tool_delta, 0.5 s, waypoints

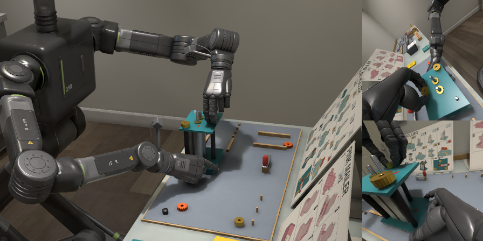R 6 795 1273, 24 64 73, 95 0 -31, 67, tips 15 -9 124, 15 101 125, 6 45 63, -10 43 56, -22 42 51. L 55 652 1312, 0 100 -1, 27 1 96, 16, tips 16 -31 124, 23 -64 126, 6 -60 124, -10 -43 56, -22 -42 50. Base. Camera 821, -3 45 89, 100 6 0

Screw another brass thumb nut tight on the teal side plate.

R499501501500500500485t500525503i500476503m500499501r500500500l501499500 L502500500499501514485t497471488i497519493m500510495r500501500l500500500 B500500500
